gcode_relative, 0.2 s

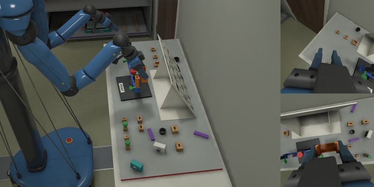R 567 -103 280, 48 3 -88, 5 -100 0, 64. L 456 395 225, 62 30 -73, 44 -90 0, 31. Base. Camera 387 -1350 1348, 9 71 -70, 99 -12 0

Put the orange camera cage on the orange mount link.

T1 G91 G1 X-17.2 Y36.2 Z4.0 A-0.2 B-0.3 C0.7 S53.3
